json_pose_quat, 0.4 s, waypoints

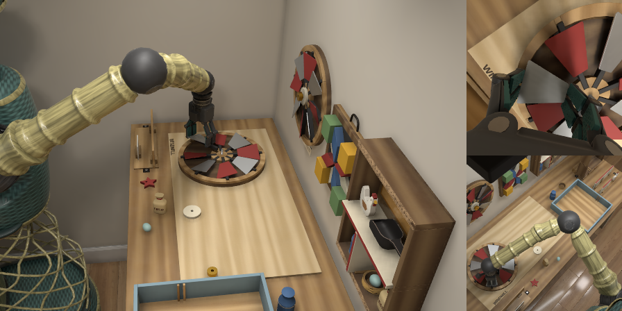R 738 8 70, -2 2 -100, 56 -83 -2, 80. Camera 303 -1478 1065, 29 77 -57, 94 -33 4
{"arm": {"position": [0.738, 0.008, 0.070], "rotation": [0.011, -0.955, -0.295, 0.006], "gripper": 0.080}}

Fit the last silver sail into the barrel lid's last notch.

{"arm": {"position": [0.737, 0.007, 0.068], "rotation": [0.010, -0.956, -0.292, 0.005], "gripper": 0.075}}
